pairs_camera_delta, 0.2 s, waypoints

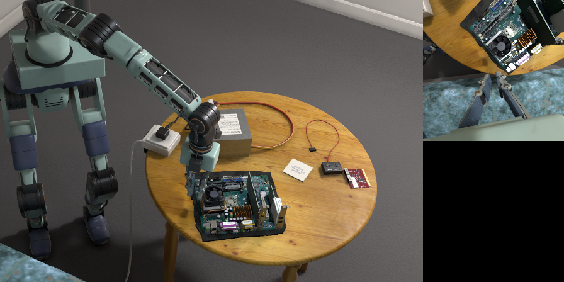R -46 142 1860, -10 71 70, 95 27 -14, 17. Camera 1548, 8 -71 -70

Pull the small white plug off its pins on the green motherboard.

position x=+35 y=+27 z=+21 rotation rx=+1.8 ry=-15.2 rz=-15.6
